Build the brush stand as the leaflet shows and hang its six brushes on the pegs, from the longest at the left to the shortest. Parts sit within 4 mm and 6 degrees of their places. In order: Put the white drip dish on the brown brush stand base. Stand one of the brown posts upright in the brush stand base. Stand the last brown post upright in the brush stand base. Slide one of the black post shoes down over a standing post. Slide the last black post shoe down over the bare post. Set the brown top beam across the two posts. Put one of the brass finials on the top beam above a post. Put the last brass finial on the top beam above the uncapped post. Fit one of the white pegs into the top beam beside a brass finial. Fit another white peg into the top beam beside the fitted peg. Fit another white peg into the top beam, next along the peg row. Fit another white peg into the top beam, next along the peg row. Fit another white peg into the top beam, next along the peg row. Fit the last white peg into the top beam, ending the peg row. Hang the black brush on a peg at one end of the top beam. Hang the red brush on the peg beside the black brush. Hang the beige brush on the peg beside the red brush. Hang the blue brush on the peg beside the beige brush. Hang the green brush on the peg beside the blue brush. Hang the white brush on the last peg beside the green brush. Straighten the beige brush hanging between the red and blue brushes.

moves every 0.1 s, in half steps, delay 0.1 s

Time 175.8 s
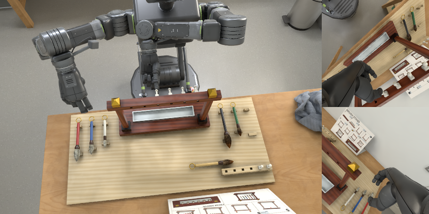C566 R433693341500600500527500404040t515519624i524575625m506574625r490540566l479539559e387697404 L494709360509506401499400494020t515477624i515429626m507456574r490460566l479461560e560672399

L504484520504490512500
L508472521511480523500
L515456518517468537500
L523444514522458547500e522478518
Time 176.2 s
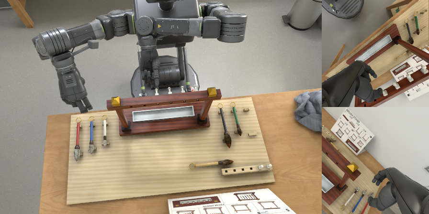C566 R433692341500600500527500404040t515519624i524575625m506574625r490540566l479539559e387698404 L494706364514510402507401491020t515477624i515429626m507456574r490460566l479461560e561670400

L529438508523450552500e523472525
L533434503523446552500e524476523
L537440496523444550500e522492509
L544442487522442547500e521494507
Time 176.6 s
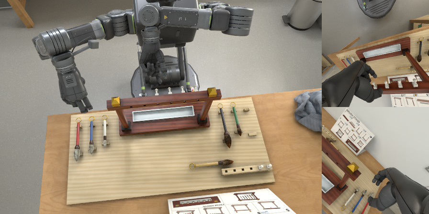C566 R433693341500600500527500404040t515519624i524575625m506574625r490540566l479539559e387698404 L500696366537533413542411484020t515477624i515429626m507456574r490460566l479461560e565666404

L550446483522438543500
L558450477518436540500
L565456469517436537500
L571462463516434535500
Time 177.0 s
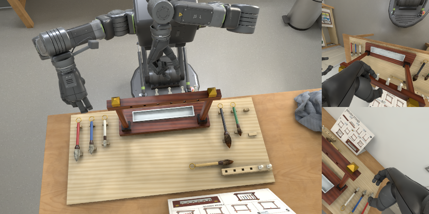C566 R433693341500600500527500404040t515519624i524575625m506574625r490540566l479539559e387698404 L510687363554558439571430496020t515477624i515429626m507456574r490460566l479461560e570665405

L578470454514434534500
L585476448511432531500e527506503
L591486442508434528500e529508501
L595494437504434527500e528512497
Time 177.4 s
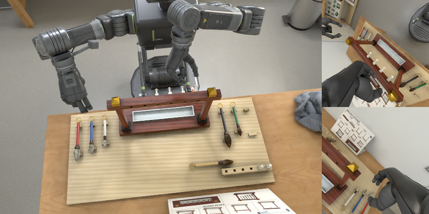C566 R433693341500600500527500404040t515519624i524575625m506574625r490540566l479539559e387698404 L524682355558576471581447524020t515477624i515429626m507456574r490460566l479461560e575667405

L601506432502434526500e532520492
L602518428501436523500e529524489
L603528425497440522500e533528490
L603536425493444521500
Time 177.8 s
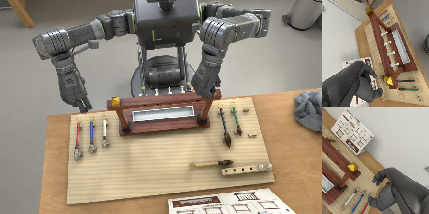C566 R433692341500600500527500404040t515519624i524575625m506574625r490540566l479539559e387698404 L543683343550587499571459557020t515477624i515429626m507456574r490460566l479461560e581670404

L604546423492446518500
L601554424490450518500
L598566427488452517500
L595574428485454518500
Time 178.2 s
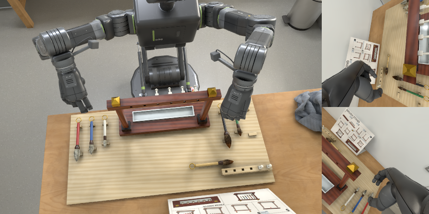C566 R433692341500600500527500404040t515519624i524575625m506574625r490540566l479539559e387698404 L561692328536593511550470581020t515477624i515429626m507456574r490460566l479461560e588676401

L590582431484458518500
L588588432484460516500
L582598437484464516500
L576604441482466515500
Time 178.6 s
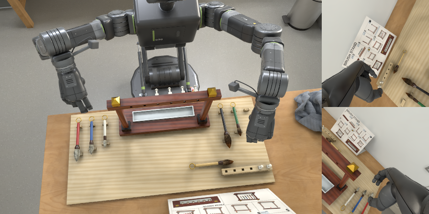C566 R433692341500600500527500404040t515519624i524575625m506574625r490540566l479539559e387698404 L579708314521597511527483595020t515477624i515429626m507456574r490460566l479461560e596687399

L568612447480468515500e544564502
L563616451480470515500
L556616458480472515500
L548616463482476515500
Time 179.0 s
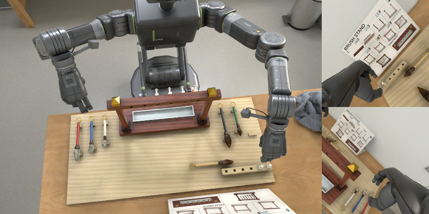C566 R433692341500600500527500404040t515519624i524575625m506574625r490540566l479539559e387698404 L592730302509599504506496600020t515477624i515429626m507456574r490460566l479461560e604699399

L534596473485480512500
L523572482489486509500
L513538492492492504500
hold
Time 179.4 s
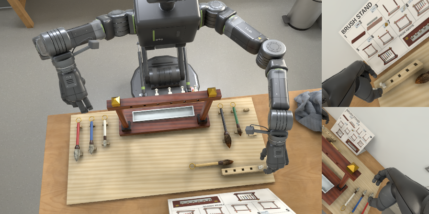C566 R434693341500600500527500404040t515519624i524575625m506574625r490540566l479539559e387698404 L599749296501600495491505600020t515477624i515429626m507456574r490460566l479461560e609711400

L499500502498500499500
hold
hold
L501498503
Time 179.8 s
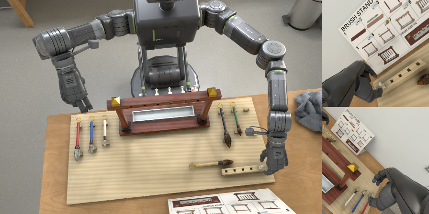C566 R433692341500600500527500404040t515519624i524575625m506574625r490540566l479539559e387698404 L600751295501600494490506599020t515477624i515429626m507456574r490460566l479461560e610712400

Lt500499500i500503500
L501516503t500495500i500507500e499502502
L499540504
L499550504t499495500i500507500
L499540502t500495500i501507500
